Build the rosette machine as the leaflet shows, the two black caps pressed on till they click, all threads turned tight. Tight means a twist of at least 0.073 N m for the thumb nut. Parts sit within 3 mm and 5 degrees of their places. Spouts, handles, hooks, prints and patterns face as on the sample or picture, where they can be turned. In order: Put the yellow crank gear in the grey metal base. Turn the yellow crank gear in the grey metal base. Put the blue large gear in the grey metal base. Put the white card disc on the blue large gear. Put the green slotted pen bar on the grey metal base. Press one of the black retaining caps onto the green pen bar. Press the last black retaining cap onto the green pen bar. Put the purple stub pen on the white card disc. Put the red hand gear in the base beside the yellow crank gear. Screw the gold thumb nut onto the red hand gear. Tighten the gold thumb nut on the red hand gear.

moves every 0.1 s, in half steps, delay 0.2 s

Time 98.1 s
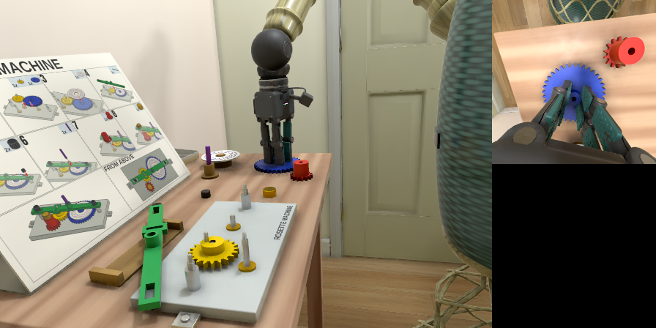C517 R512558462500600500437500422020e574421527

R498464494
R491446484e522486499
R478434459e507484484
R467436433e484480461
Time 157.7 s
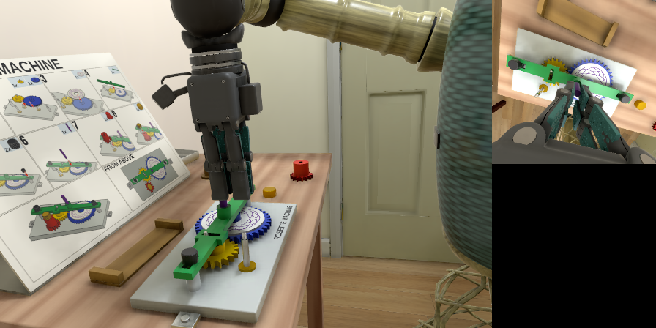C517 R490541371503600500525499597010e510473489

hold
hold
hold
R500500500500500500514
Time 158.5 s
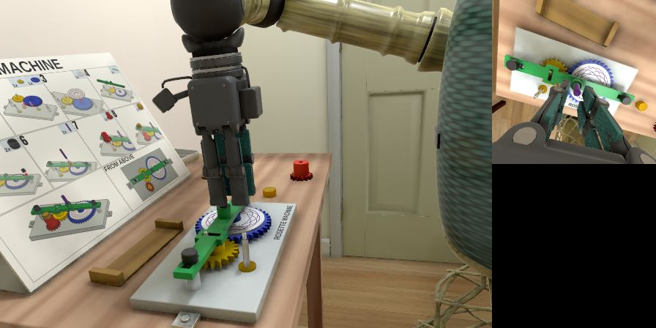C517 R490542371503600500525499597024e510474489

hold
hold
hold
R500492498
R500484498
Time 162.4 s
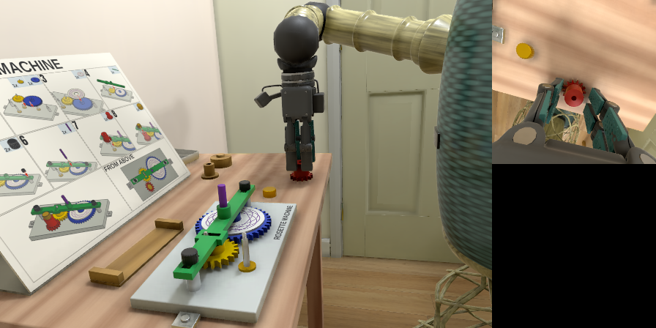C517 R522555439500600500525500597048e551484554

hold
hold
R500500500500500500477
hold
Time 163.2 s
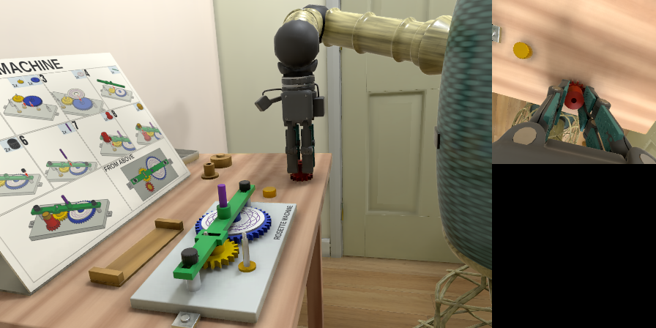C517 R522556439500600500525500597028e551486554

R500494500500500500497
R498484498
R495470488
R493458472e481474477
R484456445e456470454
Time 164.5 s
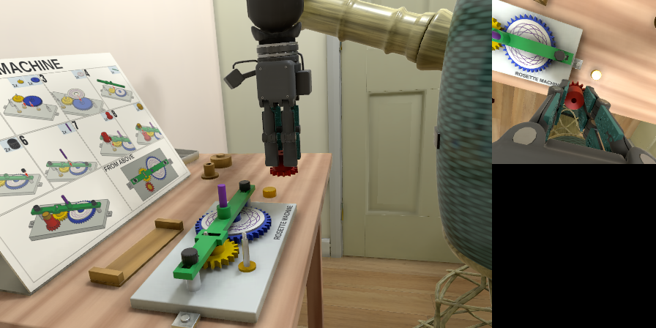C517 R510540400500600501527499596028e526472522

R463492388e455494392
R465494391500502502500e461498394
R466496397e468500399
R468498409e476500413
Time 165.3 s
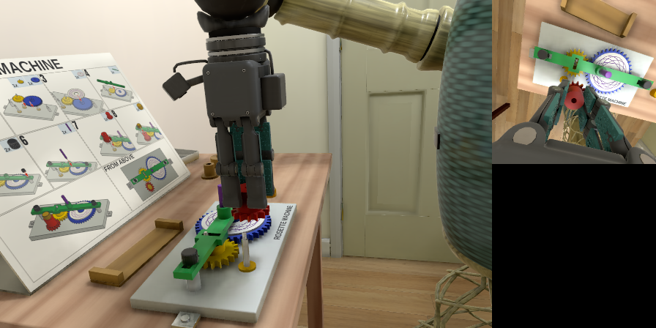C517 R496538357501600501529498596028e508470477

R496506490
R498502498
hold
R500500500498502500500
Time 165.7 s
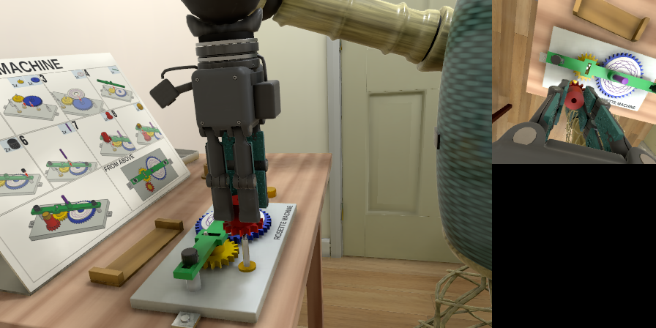C517 R494539352500600501529499596028e507471470

hold
R500500500500500500500
hold
hold
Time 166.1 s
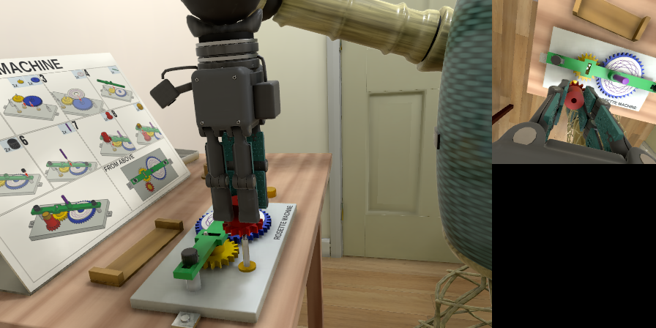C517 R494539352500600500529500596028e507471471

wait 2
R502504500500498500500
R502506502
R500510502
R500510500
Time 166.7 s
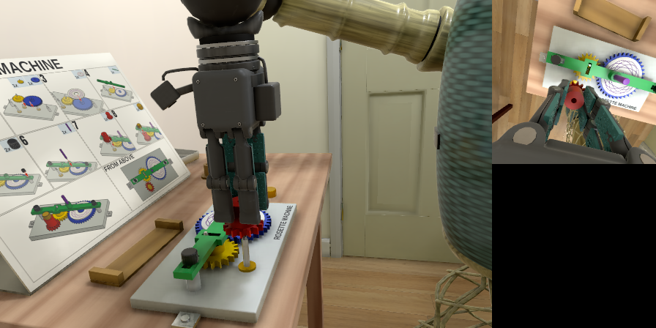C517 R494540352500600501528499596028e507471471

R500510498
R500510500
R500510500
R500510500
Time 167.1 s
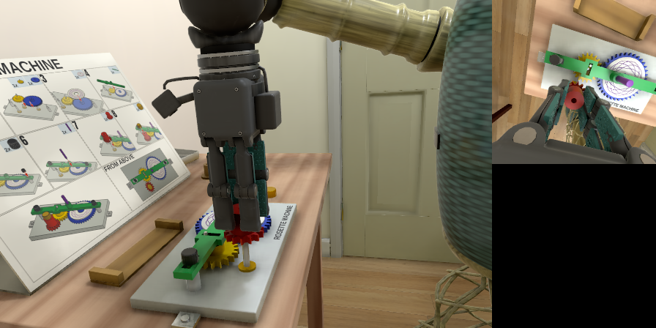C517 R494542352500600501528499596028e507472471

R502510500
R502512500
R500512500
R500510500e496512500
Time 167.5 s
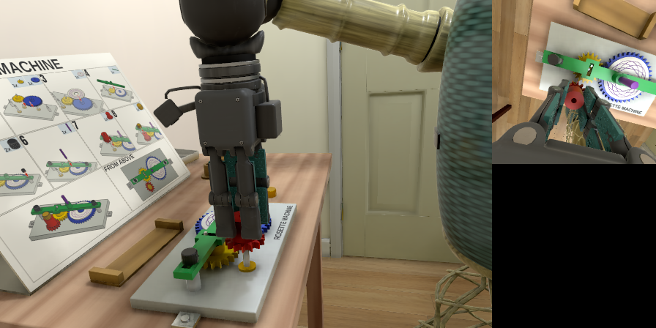C517 R494544352500600500528499596028e506473470

R500510500
R500512500
R500512500
R502510500
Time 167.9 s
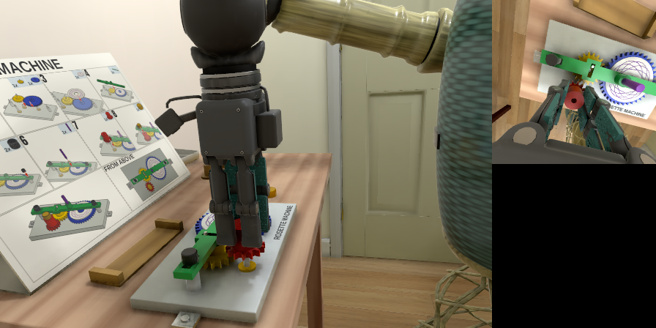C517 R494547352500600501528499596028e506475470

R502510500
R500510500
R500510500
R500510500
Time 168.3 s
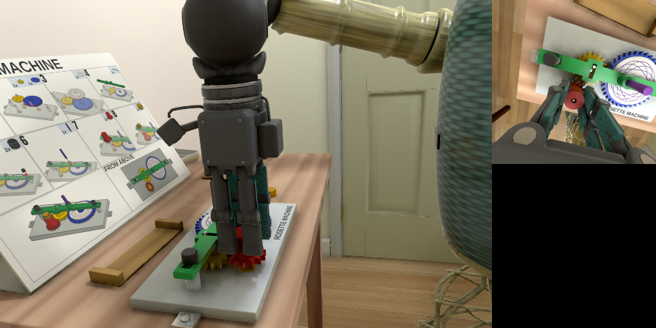C517 R494549352500600500528499596028e505475470

R500510500
R500506500
hold
hold
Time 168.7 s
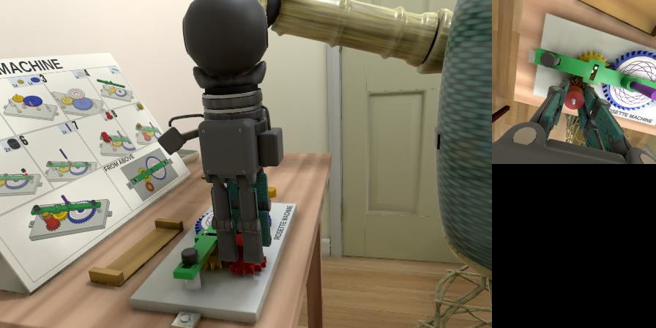C517 R494552352500600501528499596028e505476470

R500500500500500500511
hold
hold
hold
hold
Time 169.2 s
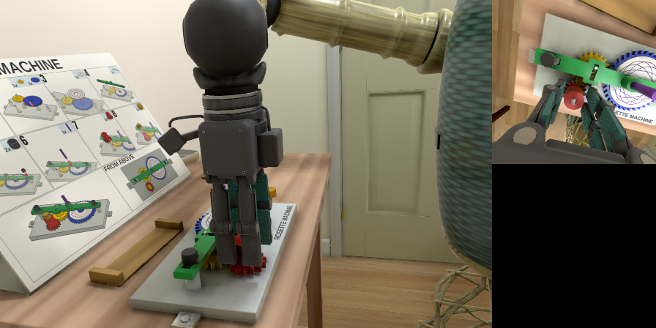C517 R494552352500600500528499596039e505476470

hold
R500494500
R500484500e500500502
R500468500e502492504
R502452504e506482508
R505440524
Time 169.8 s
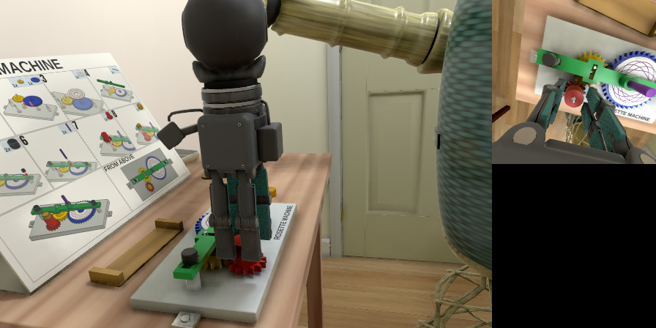C517 R494549352500600501528499596039e505476470

R508440552500498500500
R512452582e526476583
R515468603500498500497e529492603
R517482615e535498613
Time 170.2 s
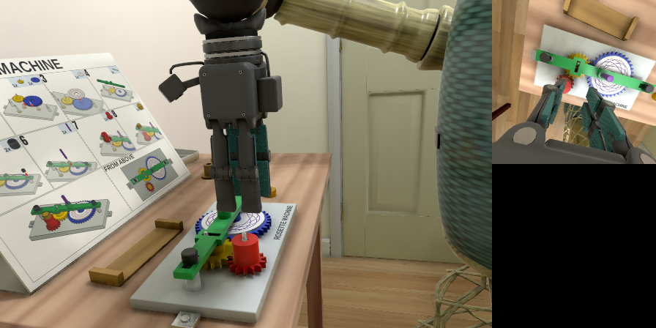C517 R495537360500600500528500596039e508470477

R519492621e541502614
R519500621502498498500e545508614
R517508621e549514612
R517520617e553522608
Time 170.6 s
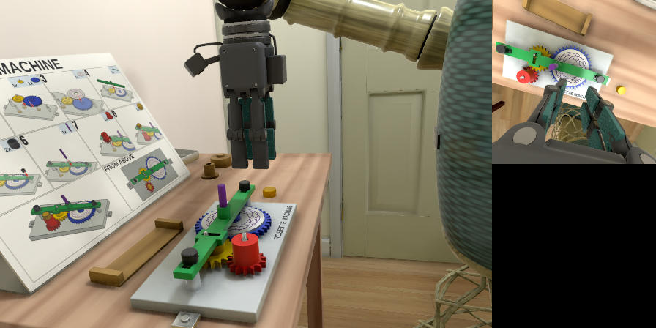C517 R499533385499600500527500596036e516469501

R517532607e552526600
R514546587502498500500e541534578
R511556564e529536559
R508556536e513530533
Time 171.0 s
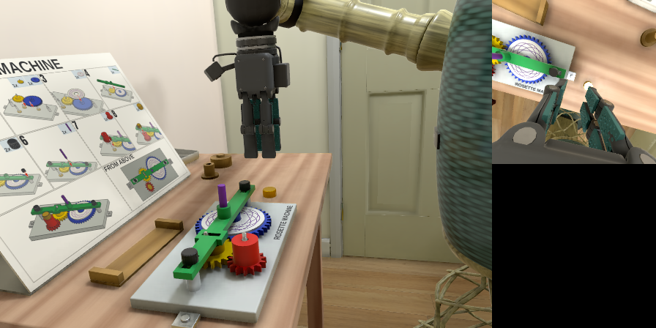C517 R503538410500600500526500597036e528473525

R503544516e503524516
R502530504
R500516502
hold
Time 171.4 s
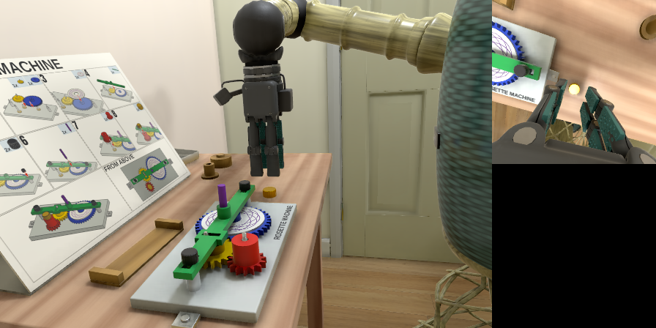C517 R504549417500600500525500597036e531480534

hold
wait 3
R500504498
R500510498
R500520498
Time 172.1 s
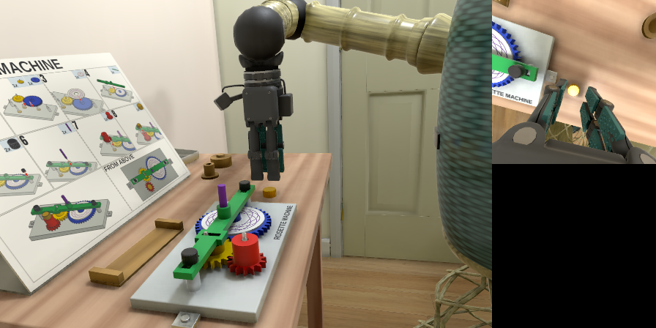C517 R504550418500600501525499597036e531481534

R500528498
R500530500e494522502
R500528500
R500520500
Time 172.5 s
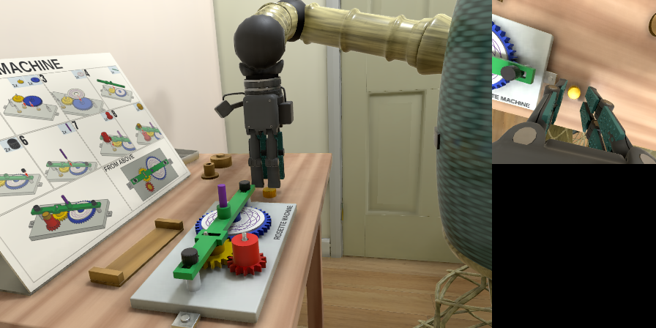C517 R504555417500600501525499597036e530483533

R500510498
R502504498
hold
hold
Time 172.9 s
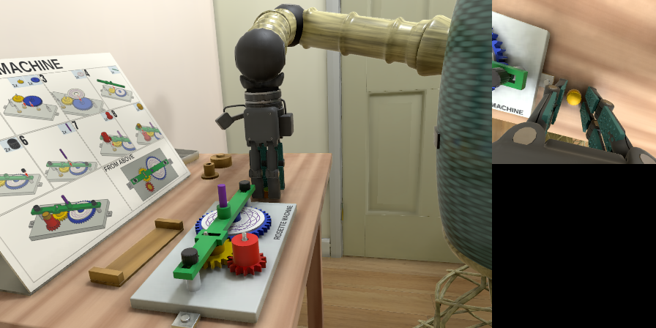C517 R504559417500600501525499597036e529486533

R500498500498500498481
hold
R500500500500500500500
hold
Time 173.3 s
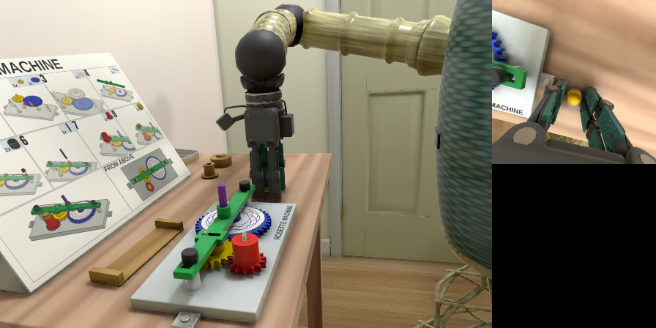C517 R504559417500600500525500597034e530486534

hold
R500500500500500500491
hold
hold
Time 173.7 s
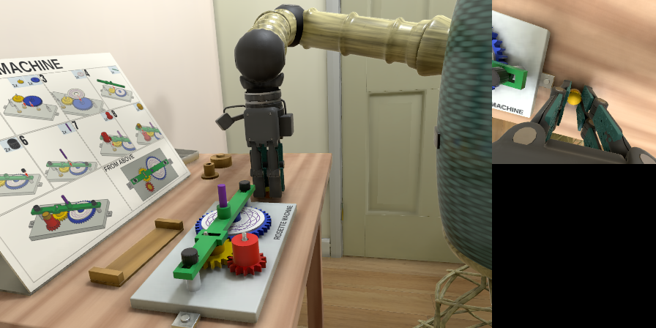C517 R504559417500600500525500597022e530486534

R500494498
R500486498500498500500
R506472490500492500500e498490492
R513462477500484500500e493482484
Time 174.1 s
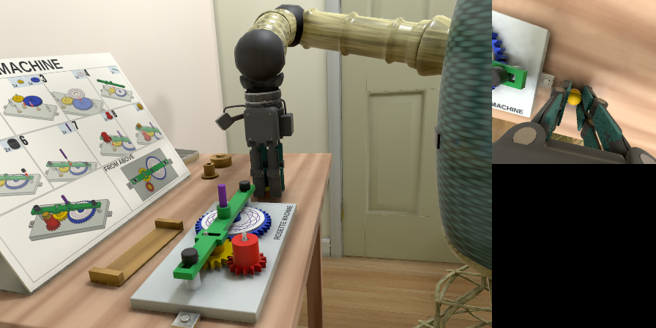C517 R504559417500600500525500597021e530486534

R524464453500474500500e478478463
R531470429500466500500e463482442
R522478413500458500500e453488424
R508480404500454500500e446498410
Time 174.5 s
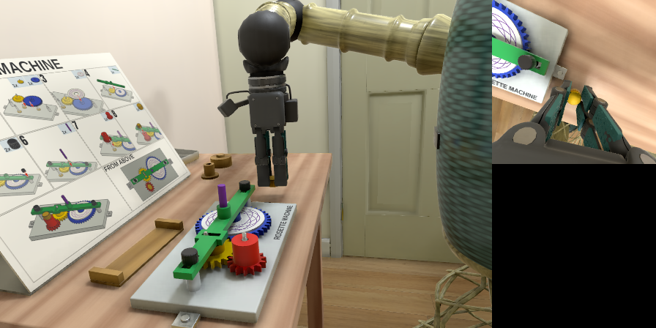C517 R507552412500600500513500599021e527482529

R490480402500450500500e448502408
R478482405500448500500e454504410
R472482407498448500500e458510410
R468482407498448500500e462512414
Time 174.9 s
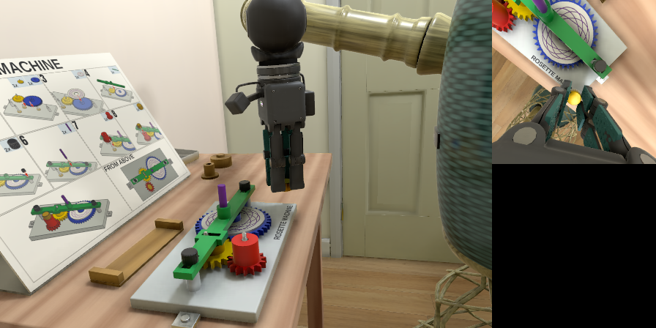C517 R509547391500600501478499598021e516480510

R464484409498452502500e468508413
R462484412498456502500e474504415
R464486419500462502500e479504421
R469492429500468502500e483506431
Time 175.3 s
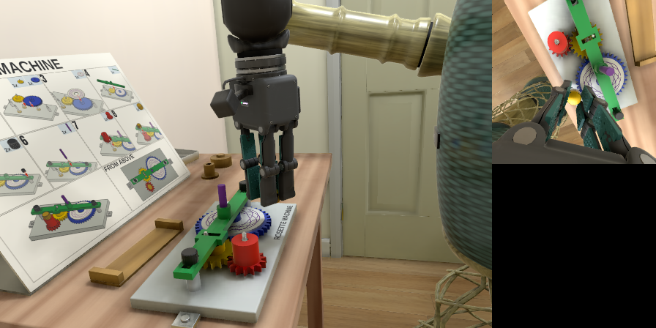C517 R502543371501600501443500582021e508482490

R476498445498478502500e488508446
R482502461498486502500e492506464
R489504478498492502500e495506480
R496506490500496500500
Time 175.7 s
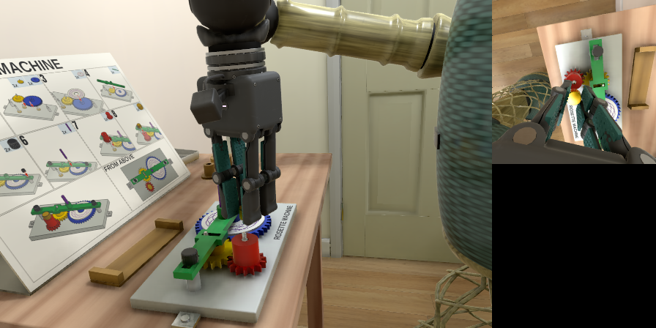C517 R495541355501600501424500565021e504484474

hold
hold
hold
hold
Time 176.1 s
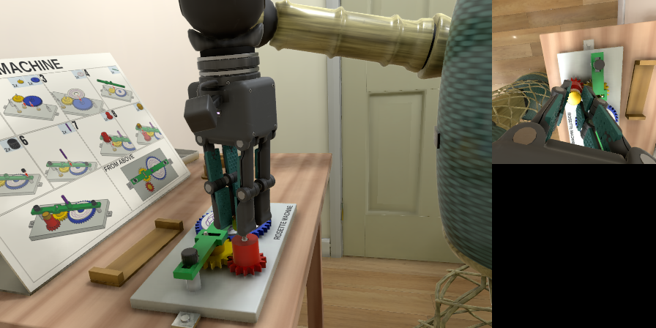C517 R494542352500600501422500562021e503485471

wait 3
R500502500
R500504500
R500506500
R500508500
R500510500
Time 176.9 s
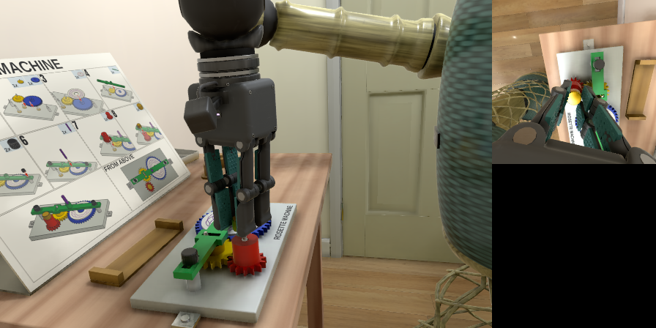C517 R494543352500600501422500562021e503485471

R502512500
R502512500
hold
R500504500
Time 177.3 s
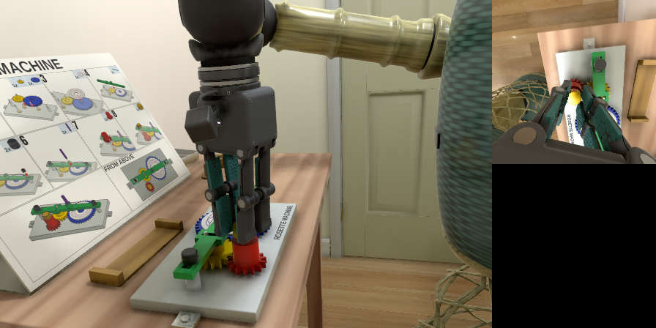C517 R494545352500600501422500562021e503486471

hold
hold
R500504500500518500500e500504500
R500504500500540500500
R500504500500560500500e504484500
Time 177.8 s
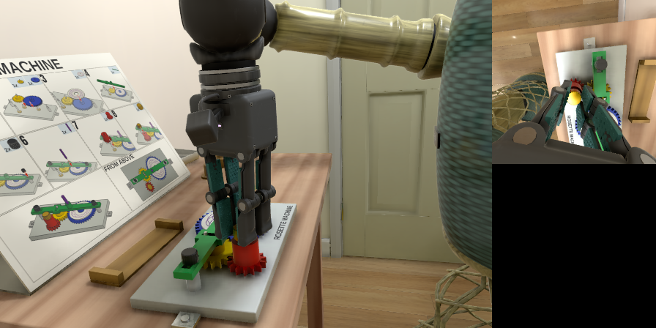C517 R494546352500600500423500564021e503486471

R500504500500576500500e504480500
R500504500500592500500e506474498
R500504500500600500500e508470498
R500504500500602500500e508470496
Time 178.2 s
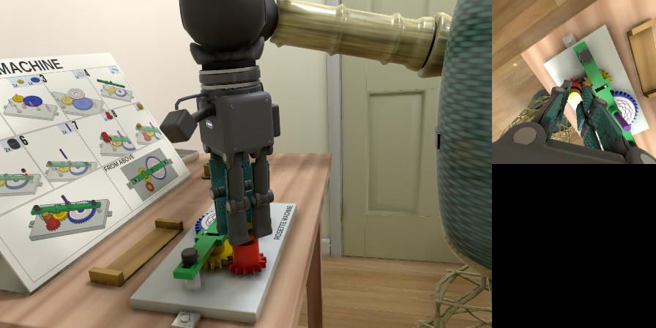C517 R494546352500600500463500593021e504483471

R500504500500598498500
R500504500500576498500e508472496
R500504500502550500500
R500504500502538500500e504488496
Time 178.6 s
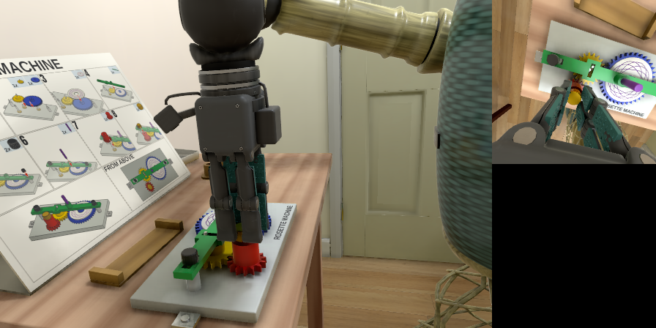C517 R494546352501600500535500594021e505475471

R500504500500534500500
R500504500500534500500
R500504500502540500500e504486496
R500504500502564500500
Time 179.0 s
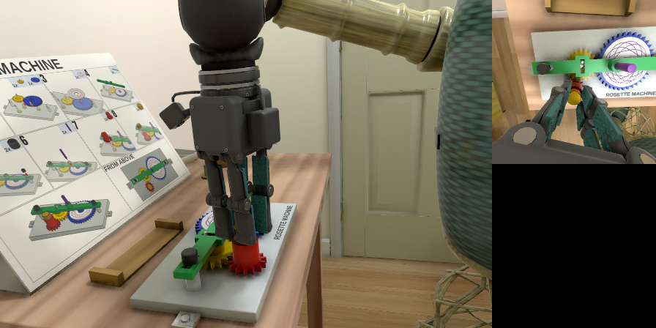C517 R494546352501600500560500580021e507472470

R500504500500590500500e512466491
R500504500502602500500
R500504502502602500500e517456487
R500504502502602500500
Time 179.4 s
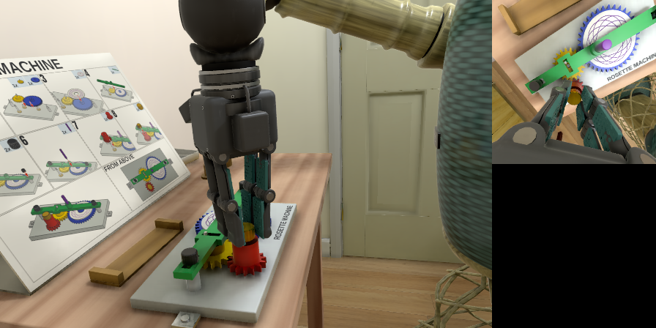C517 R494546352500600500593500537021e508466469

R500504502502604500500e519454483
R500504502502604500500
R500504502502600500500e523452479
R500504502502576500500
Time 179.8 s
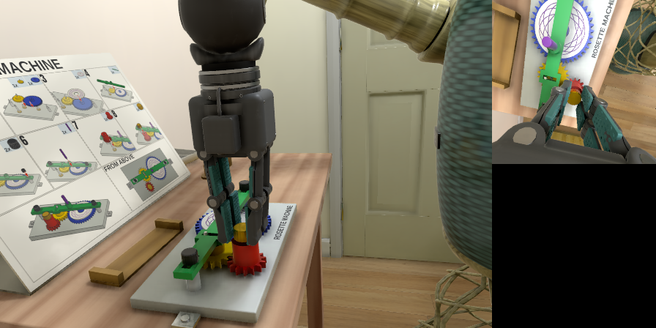C517 R494545352500600500592500461021e513456466

R500504502502548500504
R500504502502536500500
R500504502502534500500e508486490
R500504502500536500500
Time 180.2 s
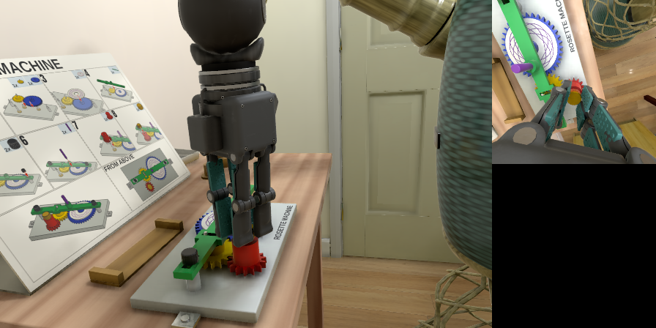C517 R494545352500600500562500421021e517448463

R500504502500536500500
R500504502502534500500
R500504502502534500500e509484488
R500504502502534500500
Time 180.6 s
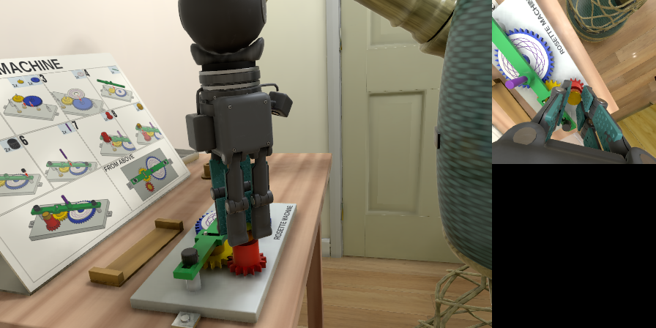C517 R494545352500600500539500408021e519444461

R500504502502534500500
R500504502502536500500
R500504502502540500500e513482485
R500506502502564500500
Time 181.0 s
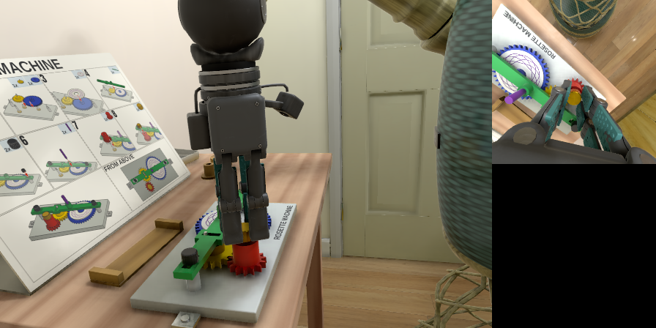C517 R494545352500600500514500401021e522440458

R500506502502590500500e534454462
R500506502502600500500
R500506504502598500500e544450452
R500506504502572500500
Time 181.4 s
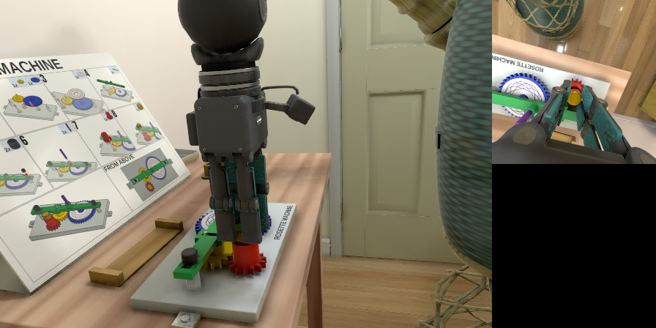C517 R494545352500600500460500408021e527433453

R500506504502544500500
R500506504502532500500
R500506504504528500500e507494486
R500506504504528500500e496504498
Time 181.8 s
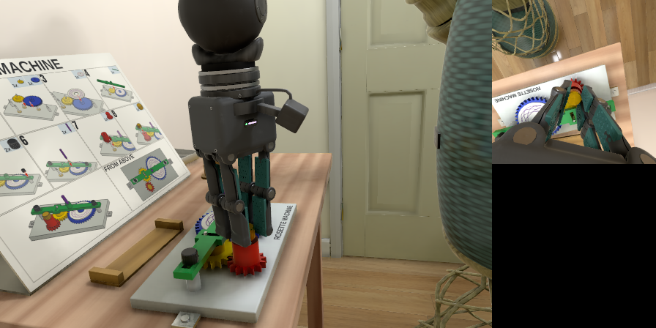C517 R494545352500600499422500437021e534425446

R500506504502530500500e494506502
R500506504502534500500
R500506504502538500500e504498494
R500506504502526500500
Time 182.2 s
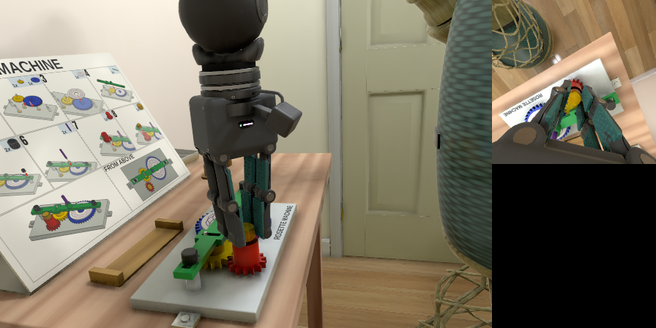C517 R494545352500600500410500456021e535424445

hold
hold
R500500500500500500500
hold
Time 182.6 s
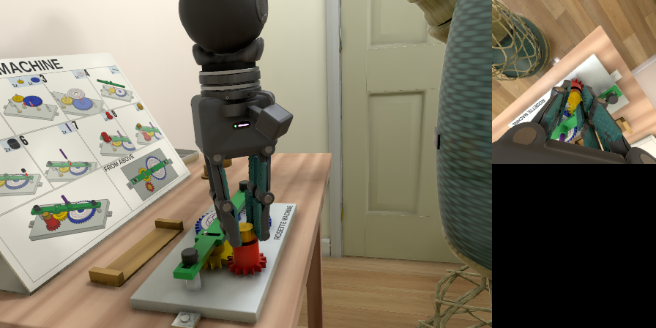C517 R494545352500600500405500470021e536423444

hold
hold
R500502502500480500511
R500504504502458500500
R500504502500438500500e465534534
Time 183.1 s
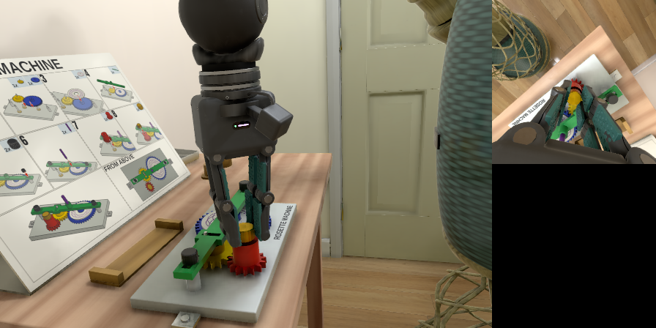C517 R494545352500600500405500470021e536423444

R500502498500420500500
R500500500500408500500e456552544
R502498500500400500500
R500500500500394500500e458558542
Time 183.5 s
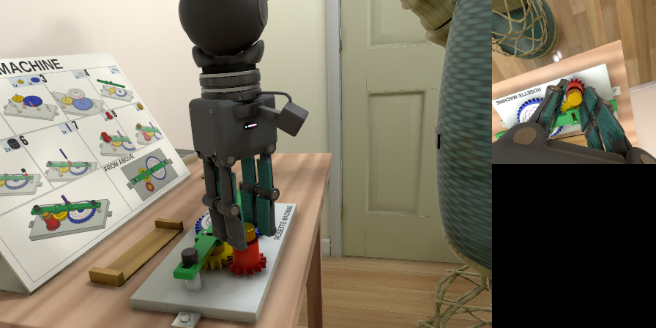C517 R494546352500600500428500431032e529430450

R500500500500394500500
R500500500500394498500e463560534
R502500498500394500500e465562530
R500500498500396500500e469558525
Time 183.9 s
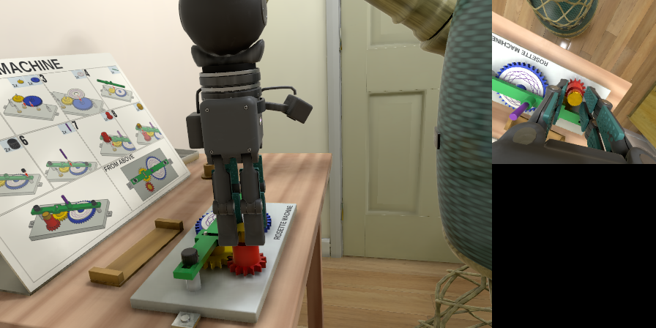C517 R494546352500600500499500400032e520442459

R500500500500396500500e473554521
R500500500500394500500e475552519
R500500500500398500500e479548515
R500500498500424500500
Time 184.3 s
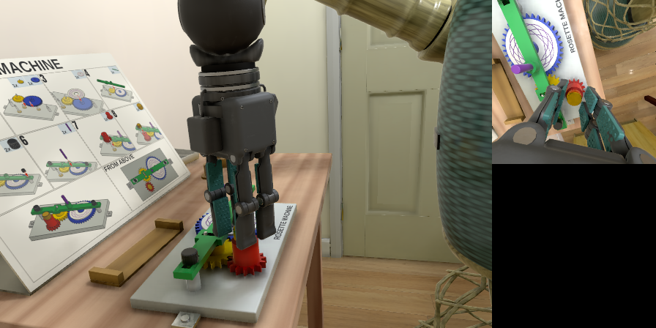C517 R494546352501600500571500430032e513455465

R502500498500452500500e490522506
R502500500500464500500
R500500500500466500500
R500500500500466500500e494516504
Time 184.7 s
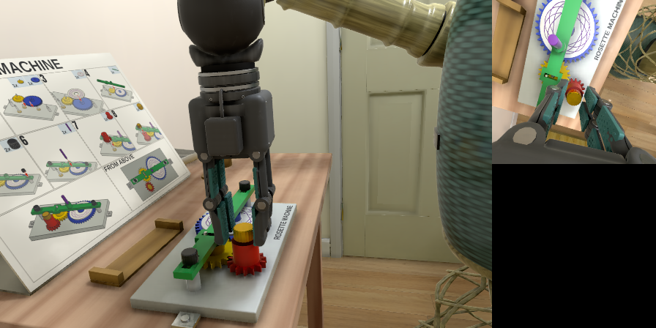C517 R494546352501600501598499482032e510463468

R500500500500464500500
R500500500500440500500e490528508
R500500500500410500500e486540509
R500500500500400500500e486542509
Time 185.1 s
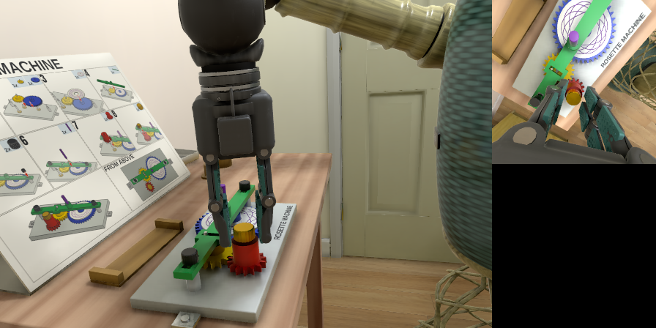C517 R494546352501600501600499509032e509466469

R500500500498400500500e488538509
R500500500498398500500e488538507
R500500500500398502500e490536504
R500500498500400502500e490536502
